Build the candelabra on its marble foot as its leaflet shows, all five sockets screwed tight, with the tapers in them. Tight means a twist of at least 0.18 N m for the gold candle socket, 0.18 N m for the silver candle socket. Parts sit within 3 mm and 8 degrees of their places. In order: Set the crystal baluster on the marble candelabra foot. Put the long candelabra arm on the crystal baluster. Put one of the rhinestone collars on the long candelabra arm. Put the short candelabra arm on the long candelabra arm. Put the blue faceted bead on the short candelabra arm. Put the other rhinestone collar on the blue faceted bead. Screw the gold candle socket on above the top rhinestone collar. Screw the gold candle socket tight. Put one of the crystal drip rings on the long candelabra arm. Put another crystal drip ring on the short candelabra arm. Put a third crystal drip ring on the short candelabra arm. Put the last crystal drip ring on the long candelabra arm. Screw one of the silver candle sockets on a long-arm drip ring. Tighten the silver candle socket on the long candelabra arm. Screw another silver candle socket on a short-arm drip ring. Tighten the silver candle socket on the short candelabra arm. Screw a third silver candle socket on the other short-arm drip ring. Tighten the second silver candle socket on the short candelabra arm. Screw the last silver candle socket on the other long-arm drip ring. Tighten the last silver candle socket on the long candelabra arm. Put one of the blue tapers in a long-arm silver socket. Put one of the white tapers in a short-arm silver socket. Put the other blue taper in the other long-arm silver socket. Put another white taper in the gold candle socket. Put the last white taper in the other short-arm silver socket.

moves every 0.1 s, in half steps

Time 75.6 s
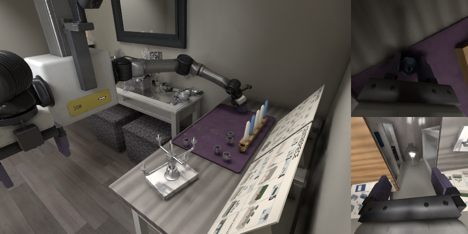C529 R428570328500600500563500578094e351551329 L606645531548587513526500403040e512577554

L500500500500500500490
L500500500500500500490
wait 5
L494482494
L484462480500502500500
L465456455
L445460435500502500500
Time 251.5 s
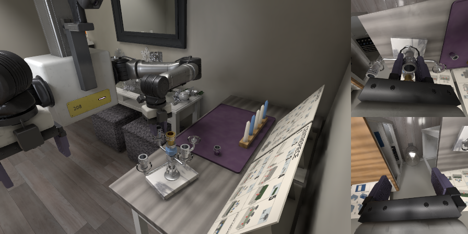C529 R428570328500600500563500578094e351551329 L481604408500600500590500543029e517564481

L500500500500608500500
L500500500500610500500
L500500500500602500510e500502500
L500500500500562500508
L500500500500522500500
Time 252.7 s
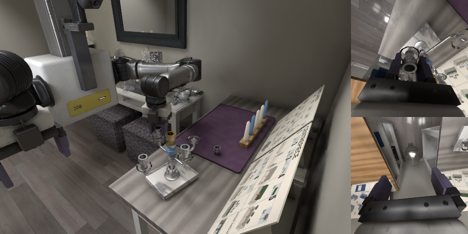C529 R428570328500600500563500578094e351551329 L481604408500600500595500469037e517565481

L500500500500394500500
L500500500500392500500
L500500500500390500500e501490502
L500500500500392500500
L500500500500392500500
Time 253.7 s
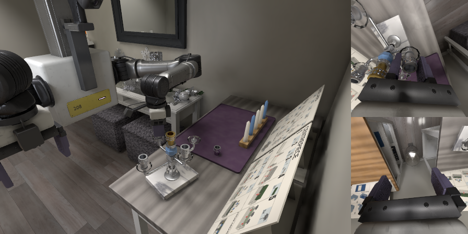C529 R428570328500600500563500578094e351551329 L481604408500600500475500597037e517561481

L500500500500390500500
L500500500500392500500
L500500500500392500500
L500500500500392500500e499484503
L500500500500392500500
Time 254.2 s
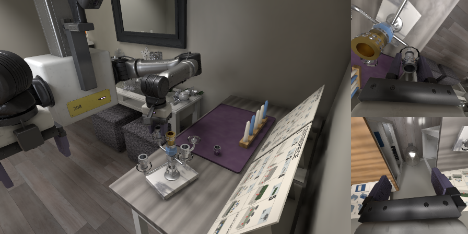C529 R428570328500600500563500578094e351551329 L481604408500600500407500538037e516558482

L500498500499390498500
L500500500500390500500
L500500500500392500500
L500500500500392500500
L500500500500392500500e496480499
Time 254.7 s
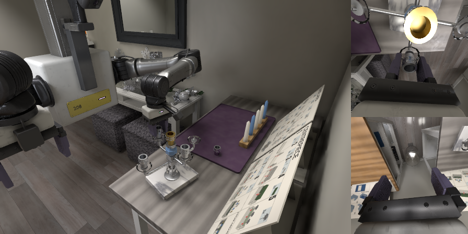C529 R428570328500600500563500578094e351551329 L482604408500600500420500440037e516556482

L500500500500392500500
L500500500500392500500
L500500500500392500500
L500500500500392500500
L500500500500392500500
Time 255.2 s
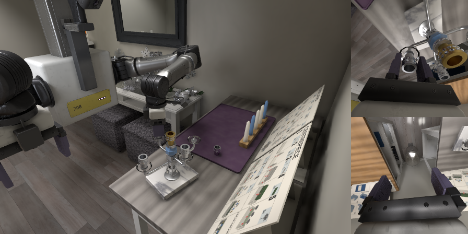C529 R428570328500600500563500578094e351551329 L482604408500600500520500402037e515551482

L500500500500398500463
L500498500500436500500
hold
hold
L500502500500500500500
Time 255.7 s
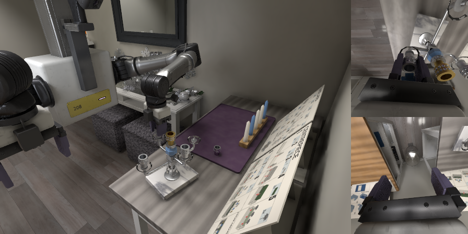C529 R428570328500600500563500578094e351551329 L481604408500600500564500423029e515550482

hold
hold
hold
L500502500500546500500
L500502500500592500500
L500502500500608500500e502508499
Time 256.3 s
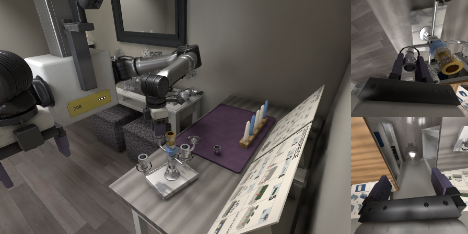C529 R428570328500600500563500578094e351551329 L482604408500600500525500403029e515551482

L500502500500610500500
L500502500500610500500
L500502500500608500500
L500502500500608500500
L500502500500608500500
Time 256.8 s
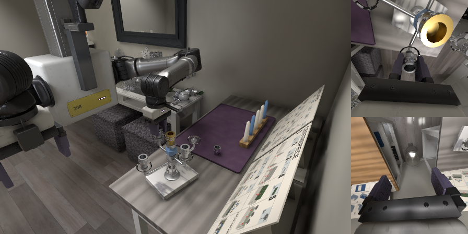C529 R428570328500600500563500578094e351551329 L481604408500600500430500429029e516555482

L500502500500608500500
L500502500500608500500
L500502500500610500500e503510503
L500502500500610500500
L500502500500608500500
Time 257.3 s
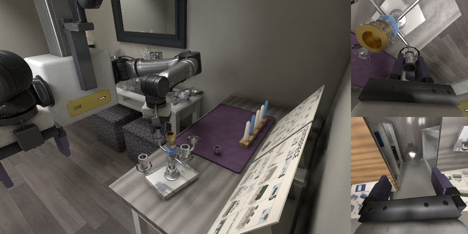C529 R428570328500600500563500578094e351551329 L481604408500600500403500524029e516558482

L500502500500608500500
L500502500500608500500
L500502500500608500500e500504500
L500502500500610500500
L500502500500610500500
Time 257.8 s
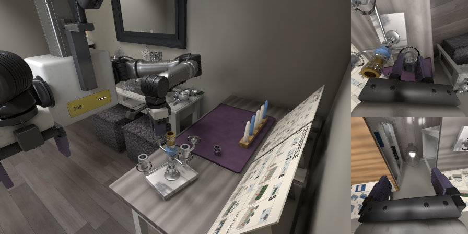C529 R428570328500600500563500578094e351551329 L481604408500600500470500595029e517560481

L500502500500608500500
L502502499500608500500
L502502499500608500500
L502502499500608500500
L502502499500608500500e499502498
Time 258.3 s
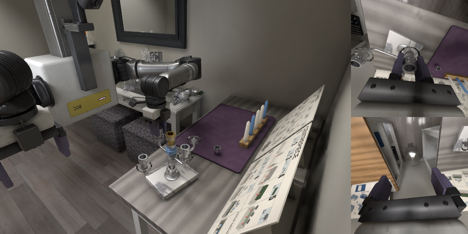C529 R428570328500600500563500578094e351551329 L481604408500600500558500582029e517564481

L500502500500610500500
L500502500500608500500
L500502500500608500500
L500502500500608500500
L500502500500602500510
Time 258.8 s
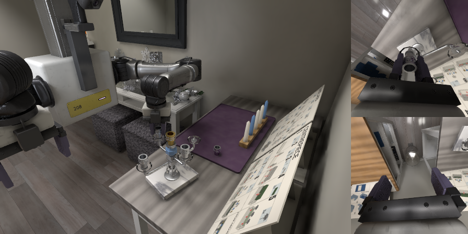C529 R428570328500600500563500578094e351551329 L481604408500600500599500483029e517565481

L500502500500564500508
L500502500500522500500
L500500500
hold
hold
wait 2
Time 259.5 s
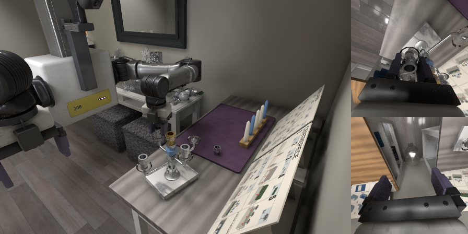C529 R428570328500600500563500578094e351551329 L481604408500600500594500465037e517566481

hold
L500500500500454500500
L500500500500410500500e501490502
L500500500500394500500
L502500499500392500500
